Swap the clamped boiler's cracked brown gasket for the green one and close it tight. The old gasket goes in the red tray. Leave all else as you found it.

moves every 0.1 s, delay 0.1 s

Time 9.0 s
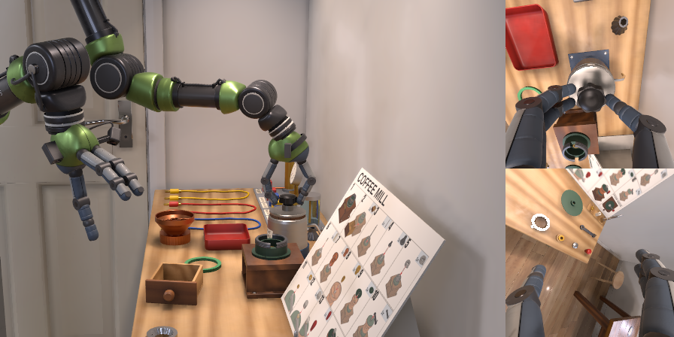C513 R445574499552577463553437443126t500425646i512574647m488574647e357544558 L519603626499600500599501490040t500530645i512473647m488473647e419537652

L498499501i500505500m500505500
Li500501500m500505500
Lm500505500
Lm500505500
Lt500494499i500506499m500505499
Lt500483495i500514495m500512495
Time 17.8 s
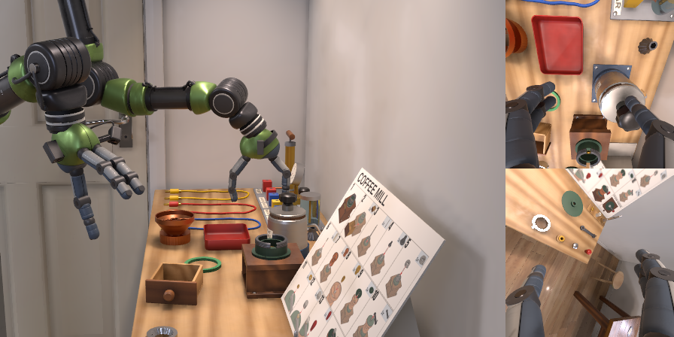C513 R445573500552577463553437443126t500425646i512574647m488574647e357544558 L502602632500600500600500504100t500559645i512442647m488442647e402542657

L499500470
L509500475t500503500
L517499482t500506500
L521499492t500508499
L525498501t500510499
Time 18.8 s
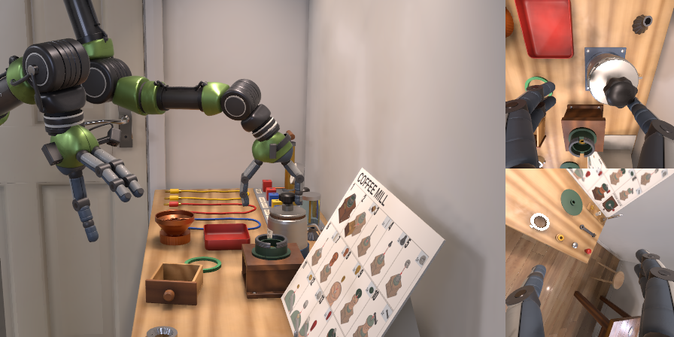C513 R445574499552577464553437443126t500425646i512574647m488574647e358544558 L510602623499600500600501501104t500563645i512442647m488442647e412540653

L481499521t500498500
L476499512t500495501
L473499501t500493502
L474499490t500491502
L478499480t500489502
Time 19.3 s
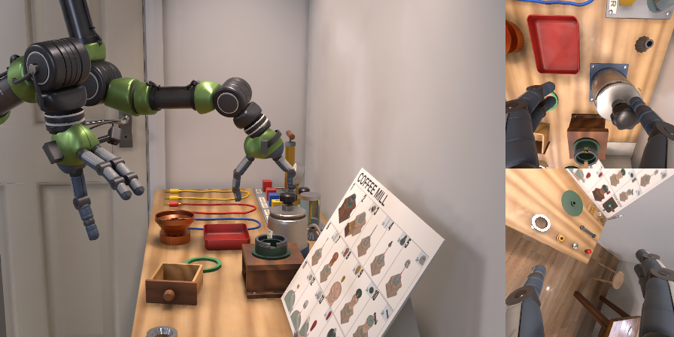C513 R445573499552577463553437443126t500425646i512574647m488574647e357544558 L504602632500600500600500503109t500568643i512442647m488442647e404542657

L486499472t500488502
L498499466t500492502
L509500470t500498501
L519499478t500502500
L524499489t500505500
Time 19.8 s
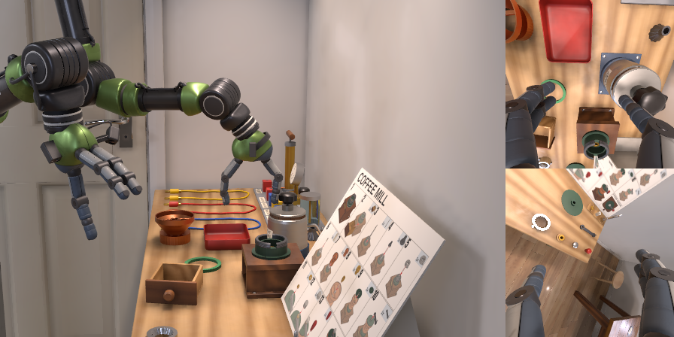C513 R444573499552577463553437443126t500425646i512574647m488574647e358544558 L499602623500600500600500503092t500551647i512442647m488442647e403542655

L526498501t500506499
L523498512t500508499
L518498521t500509498
L515499523t500508498
L515499518t500504499
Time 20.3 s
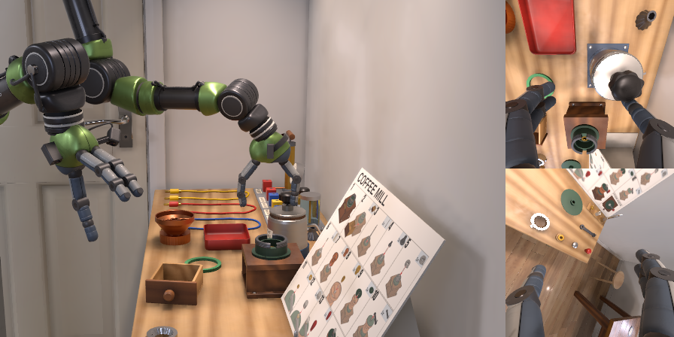C513 R445574498552577463553437443126t500425646i512574647m488574647e357544558 L509602621500600500600500500100t500559646i512442647m488442647e411540652

L518498509
L524495503t500498501
L523495500t500497501
L516496499
Lt500498500
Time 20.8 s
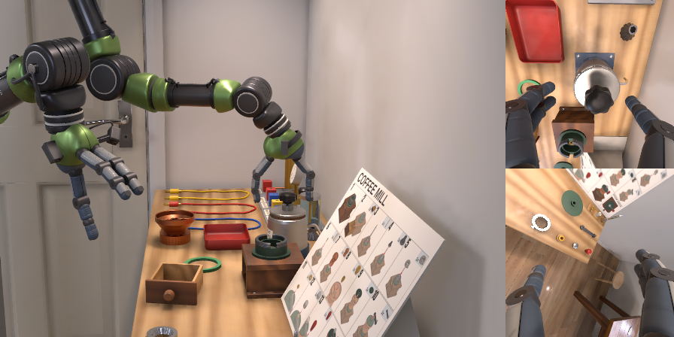C513 R445573499552577463553437443126t500425646i512574647m488574647e358544558 L517601626500600500600500502102t500561645i512442647m488442647e418537652

hold
hold
hold
Lt500495500i500503500m500504500
Lt500494500i500504500
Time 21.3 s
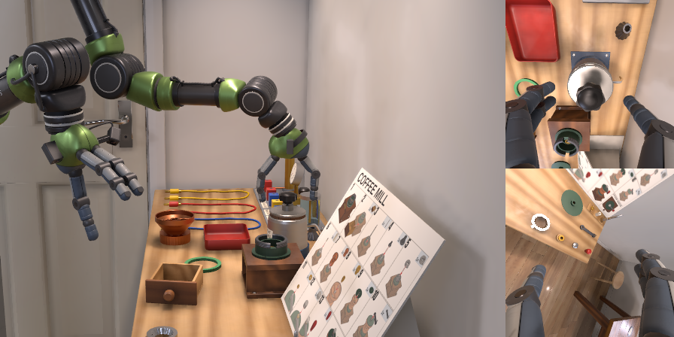C513 R445574499552577463553437443126t500425646i512574647m488574647e357544558 L519601626500600500600500502100t500559645i512442647m488442647e420537651

Lm500505500
Lt500494500i500504500m500505500
Lt500494500i500504500m500505500
Lt500494500i500504500m500505500
Lt500494500i500504500m500505500
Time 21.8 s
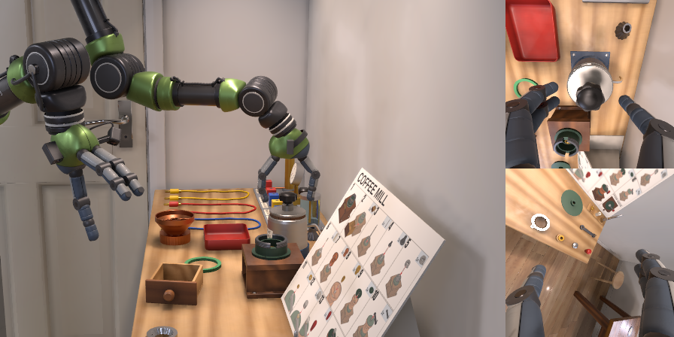C513 R445574499552577463553437443126t500425646i512574647m488574647e357544558 L519601626500600500600500502086t500551645i512447647m488449647e420537651

L499499501t500495500i500504500m500505500
Lt500495500i500505500m500505500
Lt500495500i500505500m500505500
Lt500495500i500505500m500505500
Lt500495500i500505500m500505500
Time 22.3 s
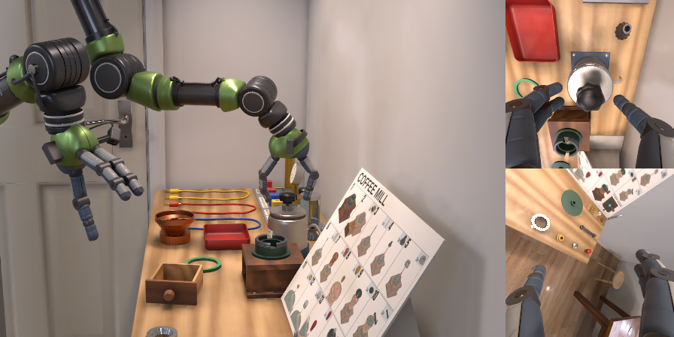C513 R445574499552577463553437443126t500425646i512574647m488574647e357544558 L519601626500600500600500502072t500543645i512454647m488456647e420537652

Lt500495500i500505500m500505500
Lt500495500i500505500m500505500
Lt500495500i500505500m500505500
Lt500495500i500505500m500505500
Lt500495500i500505500m500505500
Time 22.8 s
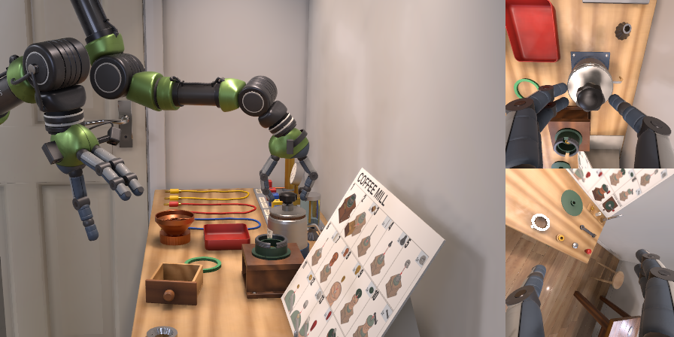C513 R445574499552577463553437443126t500425646i512574647m488574647e357544558 L519601626500600500600500502058t500536645i512460647m488463647e420537652

Lt500495500i500505500m500505500
Lt500495500i500505500m500505500
Lt500495500i500505500m500505500
Lt500495500i500505500m500505500
Lt500501500i500505500m500505500
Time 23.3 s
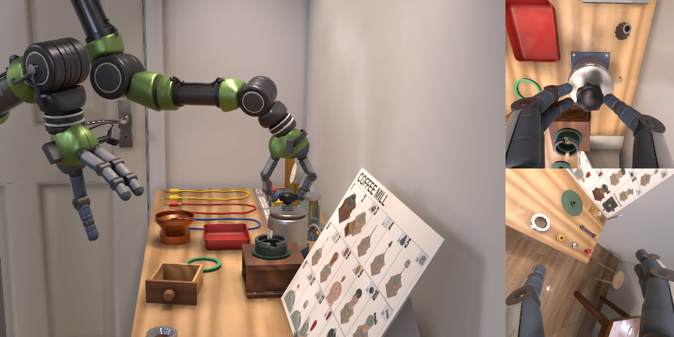C513 R445574499552577463553437443126t500425646i512574647m488574647e357544558 L519601626500600500600500502044t500529645i512467647m488469647e420537652

Lt500501500i500505500m500505500
Li500506500m500505500
Li500506500m500505500
Li500506500m500505500
Li500506500m500502500
